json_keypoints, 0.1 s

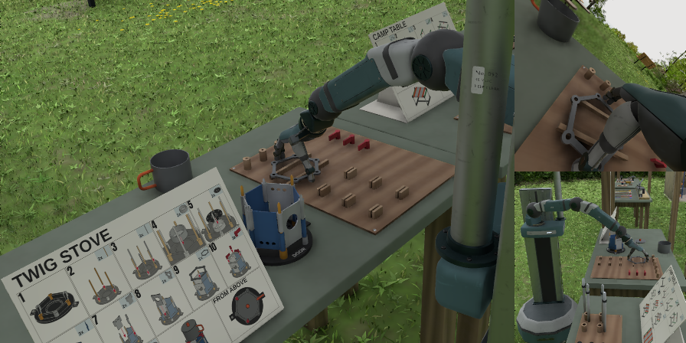R 328 722 14, 1 3 -100, 37 93 3, 96, tips 15 -21 118, 21 115 119, 4 115 120. Base. Camera -733 -25 737, 68 55 -49, 59 -80 -10
{"arm": {"points": [326.7, 718.7, 134.0, 306.7, 668.2, 12.3, 349.3, 776.0, 15.8], "thumb": [15.5, -20.8, 118.0], "index": [21.1, 115.0, 118.9], "middle": [4.2, 115.0, 120.3]}, "base": [0.0, 0.0, 0.000]}

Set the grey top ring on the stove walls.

{"arm": {"points": [326.8, 718.8, 131.4, 306.8, 668.5, 9.6, 349.4, 776.4, 13.3], "thumb": [15.2, -21.2, 118.2], "index": [20.7, 114.9, 119.1], "middle": [4.1, 115.0, 120.3]}, "base": [-0.1, 0.0, 0.000]}
